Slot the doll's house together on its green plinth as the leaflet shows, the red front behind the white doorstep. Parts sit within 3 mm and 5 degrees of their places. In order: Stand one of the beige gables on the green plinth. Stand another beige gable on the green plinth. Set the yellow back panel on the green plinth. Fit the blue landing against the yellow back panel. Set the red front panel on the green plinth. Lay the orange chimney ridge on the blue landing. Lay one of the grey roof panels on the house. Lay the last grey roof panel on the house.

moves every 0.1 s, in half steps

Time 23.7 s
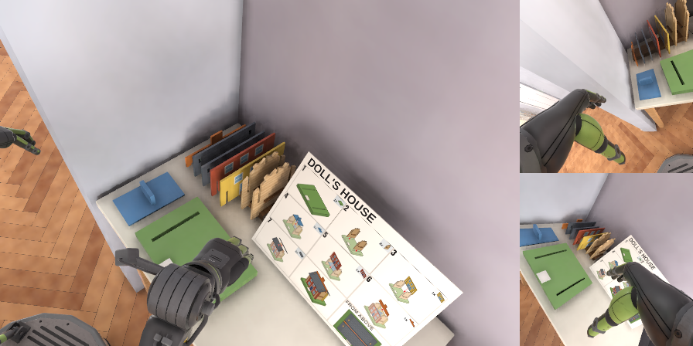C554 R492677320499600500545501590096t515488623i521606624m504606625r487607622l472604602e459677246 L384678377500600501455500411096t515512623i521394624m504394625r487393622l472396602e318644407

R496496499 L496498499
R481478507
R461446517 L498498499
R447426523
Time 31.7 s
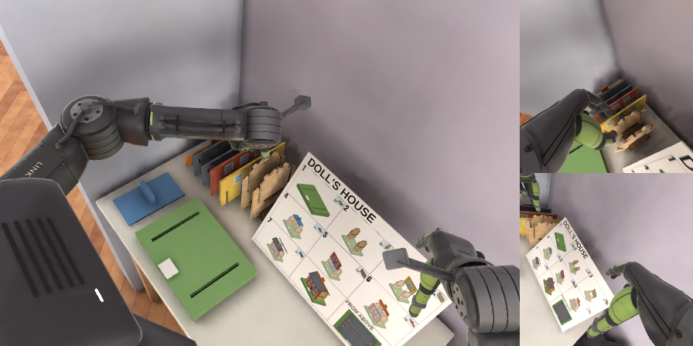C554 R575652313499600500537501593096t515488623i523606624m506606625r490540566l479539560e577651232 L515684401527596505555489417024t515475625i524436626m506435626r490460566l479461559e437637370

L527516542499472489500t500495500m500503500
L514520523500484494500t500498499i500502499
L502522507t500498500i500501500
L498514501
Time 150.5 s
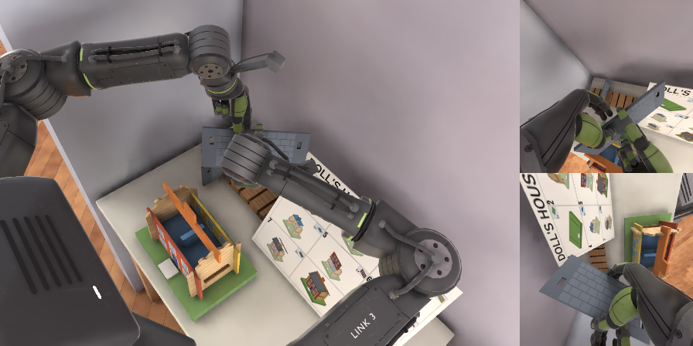C554 R511664384511532594494595468083t513499624i524599625m507596625r490542556l478542551e565632308 L502655387514592463487465407022t515472624i524435625m507435625r490460559l478460554e416618374

Ll501501504
Lm500501501r500500502l501501504
L494484505r500500502
L490458514r500500502
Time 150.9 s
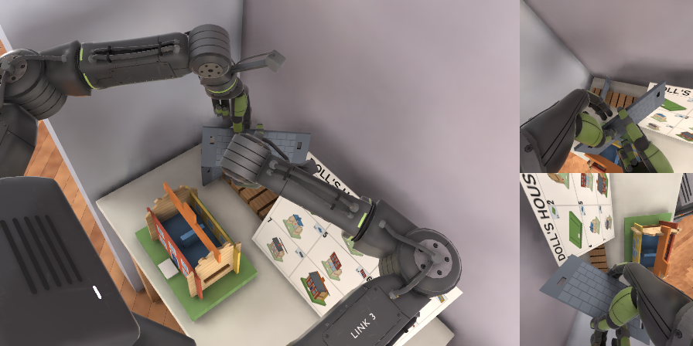C554 R511664384511532594494595468083t514499624i524599625m507596625r490543556l478542551e565632308 L502654388514592463487465407021t515472625i524435625m507435626r490460563l479461559e416617374

L476448522506500502500t500495499m499501499r500500503
L461456526513500504500t500491498i500502500m499503499r500500501l500499499
R475500486498508501500 L439470529522500509500t500497499i500499500m500502499r500500502l500500501
R436504464493520502500 L418484529532500512500t500495499i500501500m500503499r500500499l500500499
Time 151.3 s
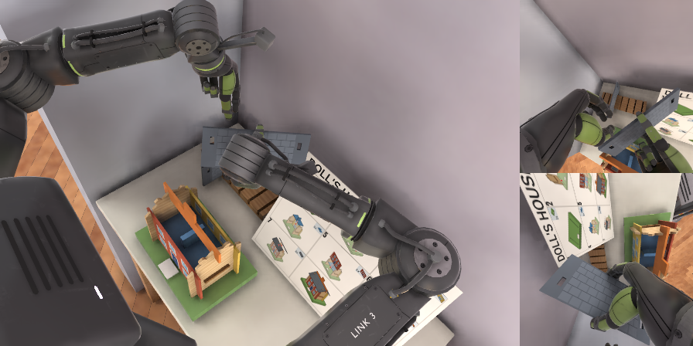C554 R510665383513533594493594468083t514499624i524599625m507596625r490543556l478542551e564632309 L494645394511595472488473404014t515465623i524436625m506438625r490460565l479461559e411613373

R407506448489528503500 L427494521528500511500t500504501m500499501r500500501l500500501
R399504442487532502500t502514501i499491502 L462498509
R402502438486536504500e404470567 L491498501
R406500440486536504500e396446554 Le501494496
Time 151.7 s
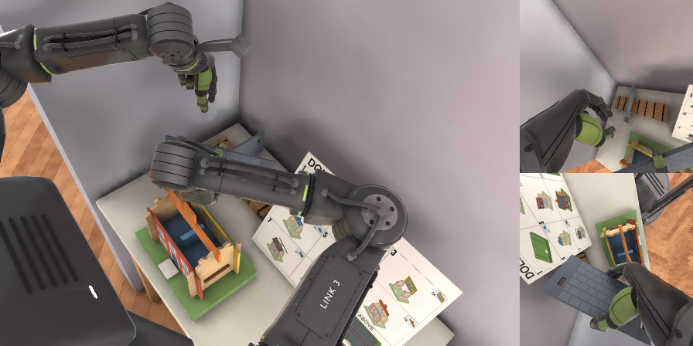C554 R489666371533542585483591462083t515499624i524599625m507596625r490543556l478542551e546627324 L484645398507599484489485402017t515469624i524437625m506437626r490460566l478461560e403612373

R408502438486536504500e394432539
R410504439486536504500e394436526
R416516445486536504500e402460520
R433534452486534504500e416496520
